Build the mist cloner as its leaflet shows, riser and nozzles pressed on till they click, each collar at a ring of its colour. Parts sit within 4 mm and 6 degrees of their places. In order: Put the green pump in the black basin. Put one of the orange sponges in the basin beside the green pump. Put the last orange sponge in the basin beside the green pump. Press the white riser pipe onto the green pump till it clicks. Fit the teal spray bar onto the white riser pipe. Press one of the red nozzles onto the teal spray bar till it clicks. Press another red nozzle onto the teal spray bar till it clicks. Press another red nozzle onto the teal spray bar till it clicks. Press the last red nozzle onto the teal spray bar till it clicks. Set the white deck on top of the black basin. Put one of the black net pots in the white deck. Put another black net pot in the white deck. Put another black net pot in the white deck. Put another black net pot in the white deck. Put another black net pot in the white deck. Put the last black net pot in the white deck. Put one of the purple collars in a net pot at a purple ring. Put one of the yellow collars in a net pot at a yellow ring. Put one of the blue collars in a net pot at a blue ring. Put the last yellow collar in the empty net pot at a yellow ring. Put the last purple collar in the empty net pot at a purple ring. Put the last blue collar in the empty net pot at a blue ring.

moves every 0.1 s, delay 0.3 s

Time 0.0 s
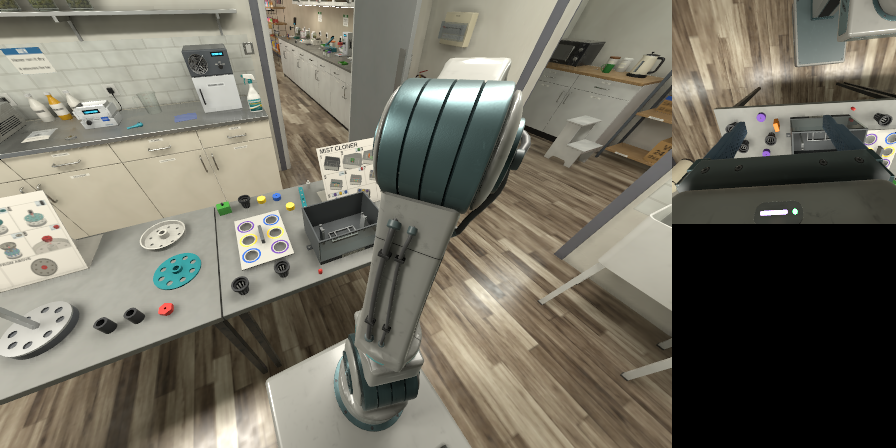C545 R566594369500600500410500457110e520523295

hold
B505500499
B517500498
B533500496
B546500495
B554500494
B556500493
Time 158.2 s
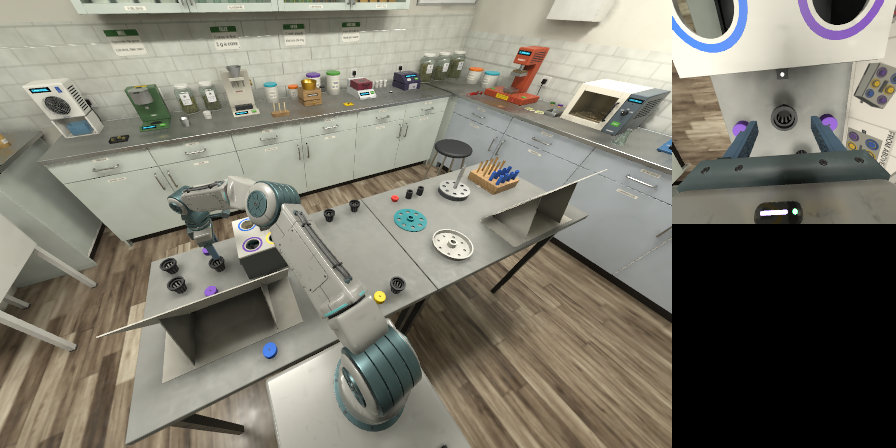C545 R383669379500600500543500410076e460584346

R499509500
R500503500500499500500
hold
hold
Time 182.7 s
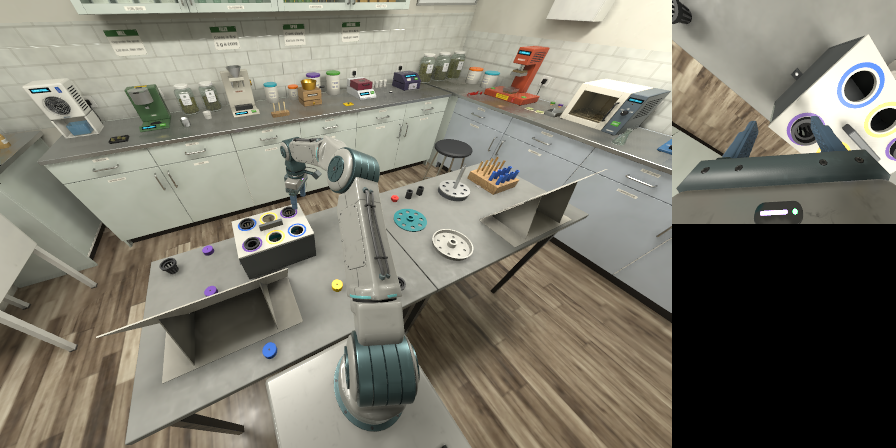C545 R461650432496600501471500404076e507570359

R535512521502518504500e520510506
R535512521502518503500e520511505
R535512521503518503500
R534512521503518503500
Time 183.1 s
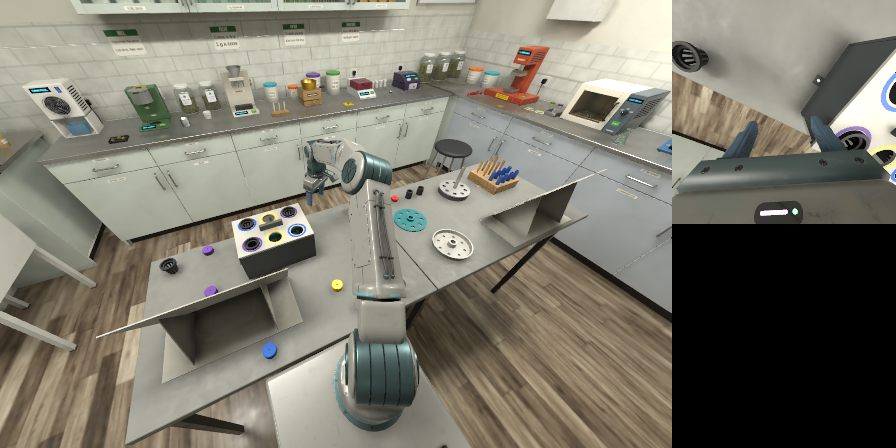C545 R478656443491599506444499417076e517574362

R535513521503518502500
R536513522504518502500
R536513522504518502500
R538513523504519502500
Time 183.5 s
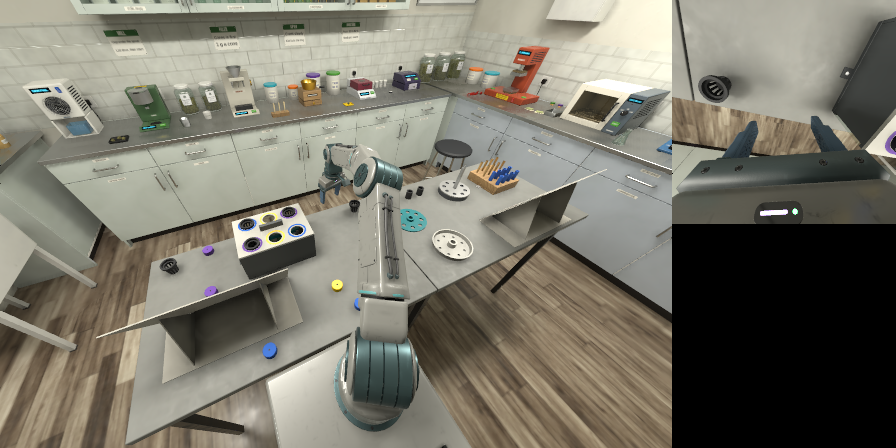C545 R491661451489599511426499433076e522578363

R539515524503518502500
R538516523503516502500
R533517519503513501500
R526516515503510500500
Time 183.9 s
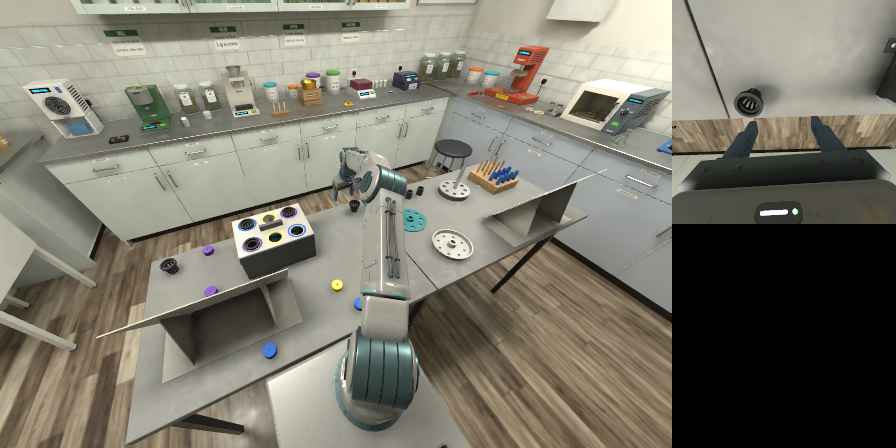C545 R507666461490598519410500455076e527584365

R518515510502507500500
R510513506501505500500
R505509503
hold
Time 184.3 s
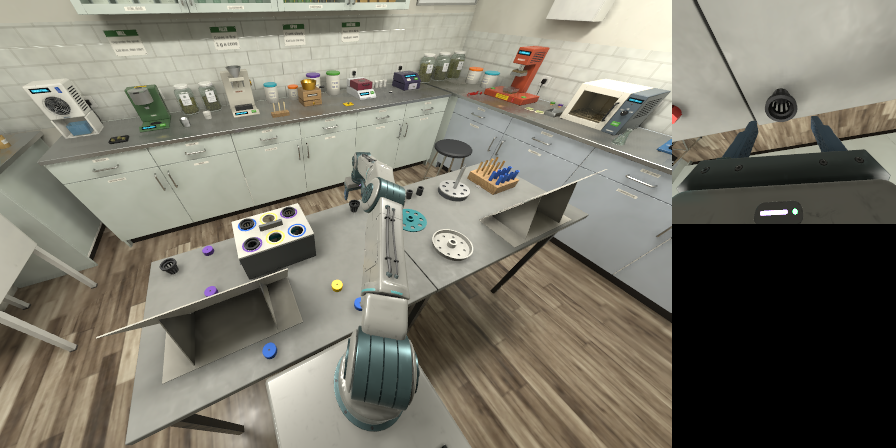C545 R521674469493597524404500473076e529598369

hold
hold
R497504499
R494509498
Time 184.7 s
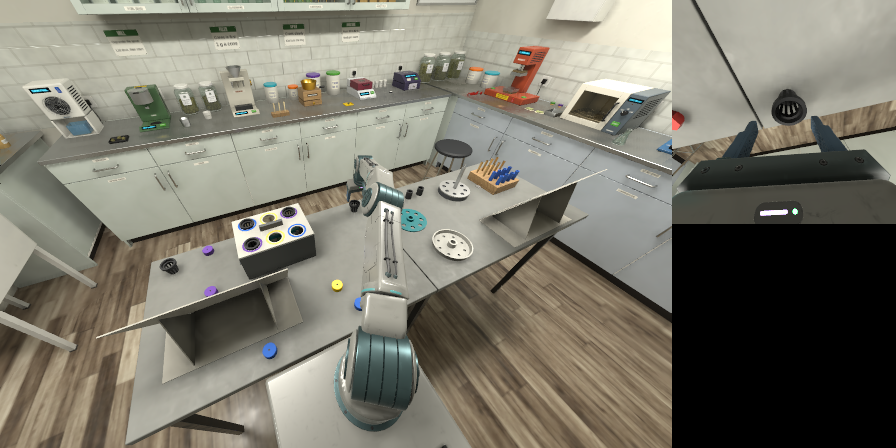C545 R522676469493597525403500475076e529600369

R494512498
R496513499
R498511500
R499508500
hold
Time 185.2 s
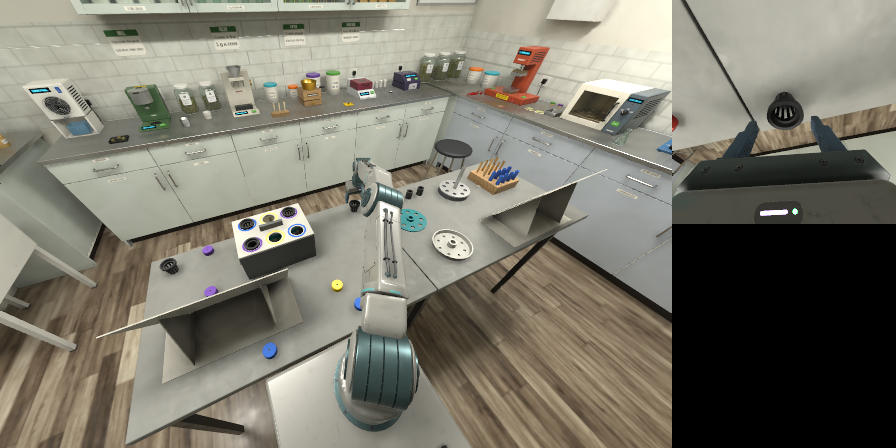C545 R520680469493597525403500475076e529600369

hold
hold
R500500500500500500472
hold
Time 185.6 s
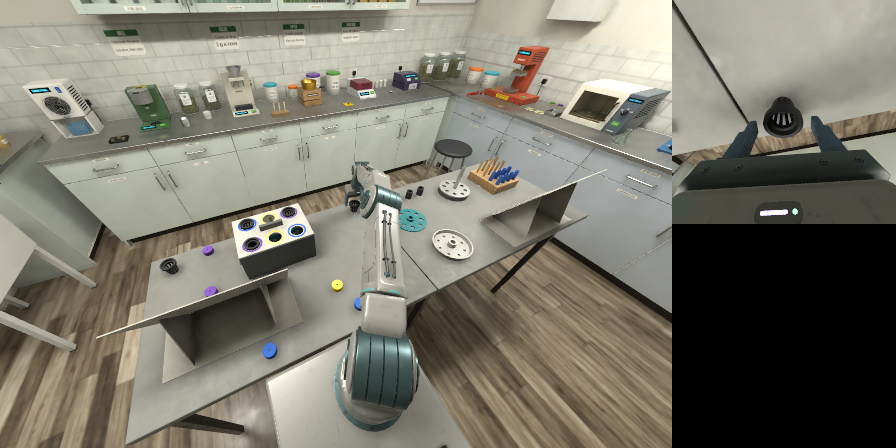C545 R520683469493597525403500475076e529602370

hold
hold
hold
R500500500500500500492
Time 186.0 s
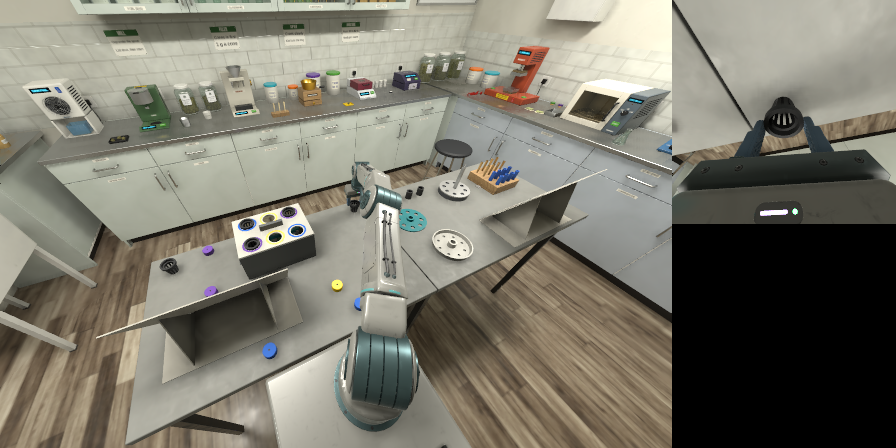C545 R520683469493597525403500475055e529602370

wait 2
R500492500
R500483500
R500471500
R500462499
R497455496
R492453491500499500500
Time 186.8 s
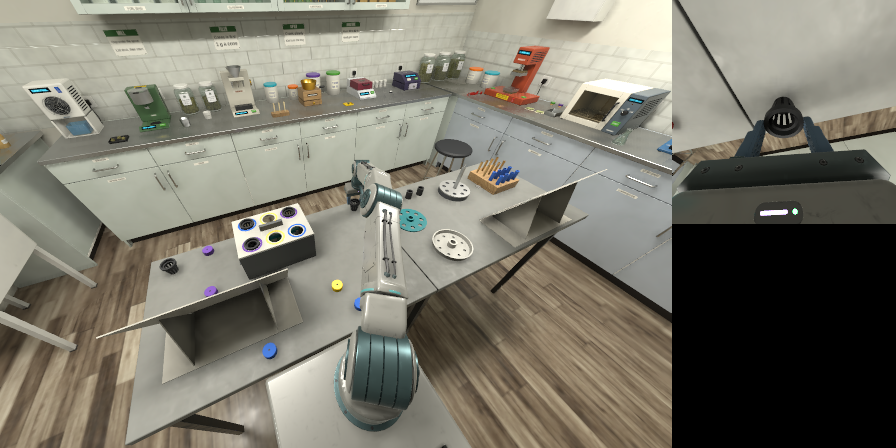C545 R520679469493597525403500475055e529598369

R483461480500498500500e504455484
R474470471500498500500
R469478465500498500500
R466483463499497500500
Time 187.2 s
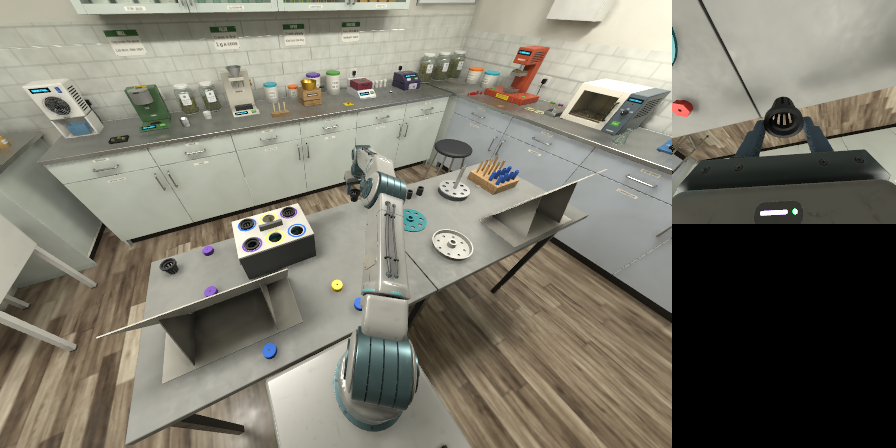C545 R517660466493597525403500474055e529583364

R466488461499497500500
R466489461499497501500
R466490461500497501500
R466490462500496500500
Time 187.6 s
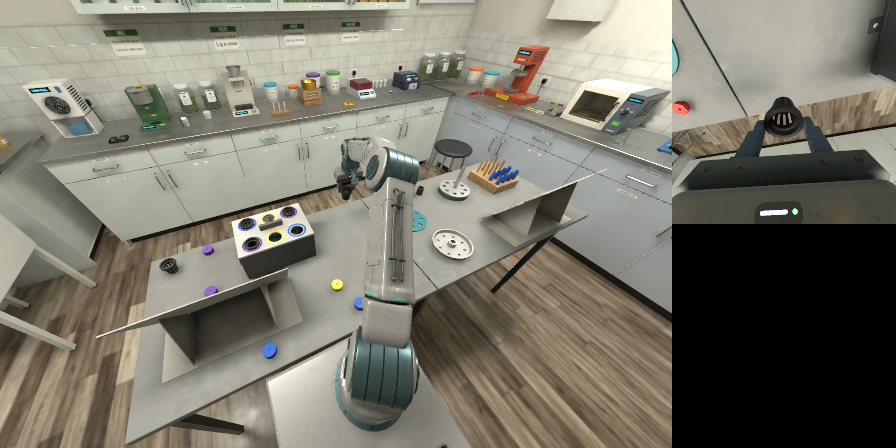C545 R506652453493597525404500471055e528567357

R466491462499496500500
R466490462499497500500
R466490461500497500500
R465490462500497500500e489480479
